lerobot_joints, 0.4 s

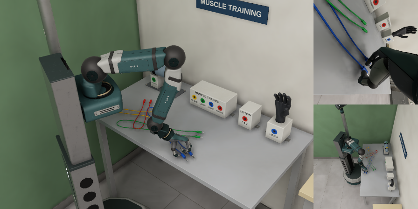R joints 28 76 126 -64 -34, 382 -180 8, -1 -38 -93, 100 -3 0, 10, tips 17 29 106, 18 65 108, 6 44 74. Torso joints 799. Base. Camera -254 -1352 1228, 33 76 -56, 90 -44 -6
{"j1.pos": 28.3, "j2.pos": 75.9, "j3.pos": 126.2, "j4.pos": -64.3, "j5.pos": -34.0, "grip.pos": 11, "thumb_x.pos": 17.4, "thumb_y.pos": 29.1, "thumb_z.pos": 106.2, "index_x.pos": 17.7, "index_y.pos": 65.0, "index_z.pos": 107.6, "middle_x.pos": 6.1, "middle_y.pos": 44.0, "middle_z.pos": 74.4, "t1.pos": 799.4, "forward.pos": 0.0, "left.pos": 0.0, "turn_left.pos": 0.0}

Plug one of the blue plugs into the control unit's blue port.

{"j1.pos": 28.4, "j2.pos": 78.0, "j3.pos": 124.4, "j4.pos": -64.7, "j5.pos": -34.0, "grip.pos": 3, "thumb_x.pos": 17.4, "thumb_y.pos": 34.1, "thumb_z.pos": 106.2, "index_x.pos": 17.8, "index_y.pos": 58.7, "index_z.pos": 107.5, "middle_x.pos": 6.1, "middle_y.pos": 44.1, "middle_z.pos": 74.5, "t1.pos": 799.3, "forward.pos": 0.1, "left.pos": 0.0, "turn_left.pos": 0.0}
